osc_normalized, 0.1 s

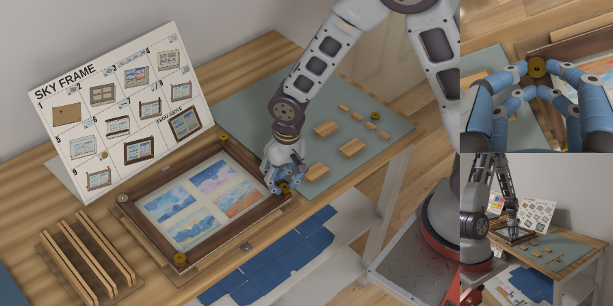R 669 120 863, 0 0 -100, 44 90 0, 19, tips 18 -16 147, 18 18 146, -18 5 143, -18 -6 143. Base. Camera 155 914 1919, 45 -53 -72, -76 -65 0

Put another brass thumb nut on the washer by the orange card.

[-0.020, -0.013, -0.003, 0.000, 0.001, -0.348, 0.94, 0.000, 0.000, 0.000, 0.000, 0.000, 0.000, 0.000, 0.000, 0.000, 0.000, 0.000, 0.000, 0.000, 0.000, 0.000]
